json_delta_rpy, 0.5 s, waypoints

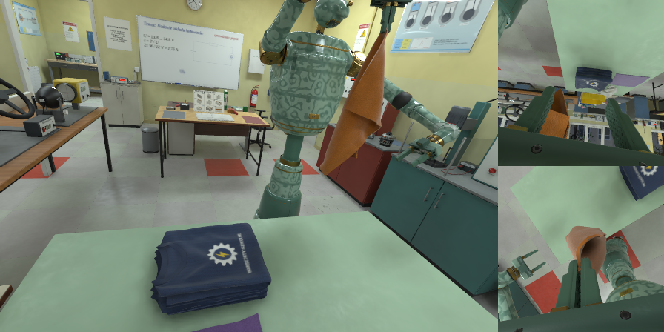R 421 7 1622, 20 0 -98, -33 -94 -7, 3. L 466 301 1164, -1 -77 -64, 99 -8 9, 66. Base. Camera 1136 -639 1459, -86 29 -41, 26 96 13

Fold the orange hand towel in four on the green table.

{"right": {"position": {"x": -0.1, "y": 4.8, "z": 0.7}, "rotation": {"roll": -2.9, "pitch": 1.1, "yaw": 15.1}, "grip": 0.00}, "left": {"position": {"x": -0.1, "y": 0.1, "z": 0.1}, "rotation": {"roll": 0.2, "pitch": 0.2, "yaw": 0.5}}, "base": {"forward": 0.0, "left": 0.3, "turn_left": 0.0}}
